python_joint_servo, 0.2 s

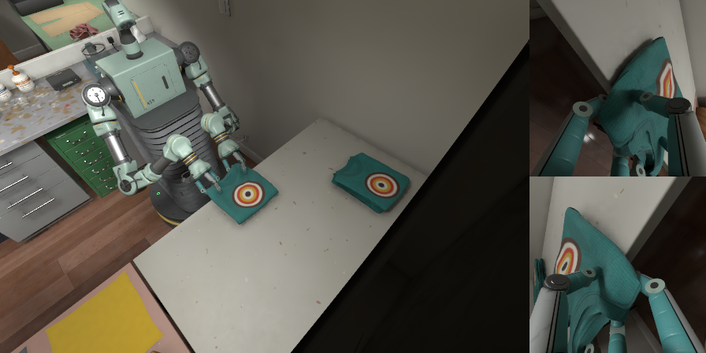R joints 39 17 -46 118 46 -118 -90, 569 -76 -2, 75 7 -66, -66 1 -75, 23, tips 0 -34 147, 11 5 148, -11 6 148. L joints 32 6 -36 117 39 -121 -104, 569 57 2, 75 -7 -65, 66 -1 75, 20, tips 0 33 146, 9 -1 146, -12 0 147. Torso joints 246. Base. Camera 1203 -344 901, -48 39 -78, 69 72 -6
right.servo_j([0.676, 0.298, -0.811, 2.065, 0.808, -2.056, -1.576])
right.gripper.move(0.023)
right.move_thumb(0.000, -0.034, 0.147)
right.move_index(0.011, 0.005, 0.148)
right.move_middle(-0.011, 0.006, 0.148)
left.servo_j([0.557, 0.098, -0.623, 2.044, 0.679, -2.104, -1.812])
left.gripper.move(0.020)
left.move_thumb(0.000, 0.033, 0.146)
left.move_index(0.009, -0.001, 0.146)
left.move_middle(-0.012, 0.000, 0.147)
torso.move(0.246)
base.move(0.000, 0.000, 0.000)

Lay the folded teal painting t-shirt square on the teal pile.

right.servo_j([0.670, 0.286, -0.791, 2.111, 0.850, -2.137, -1.546])
right.gripper.move(0.031)
right.move_thumb(0.000, -0.029, 0.146)
right.move_index(0.017, 0.009, 0.146)
right.move_middle(-0.017, 0.010, 0.147)
left.servo_j([0.550, 0.080, -0.608, 2.077, 0.700, -2.163, -1.802])
left.gripper.move(0.016)
left.move_thumb(0.000, 0.029, 0.146)
left.move_index(0.009, -0.005, 0.146)
left.move_middle(-0.008, -0.005, 0.147)
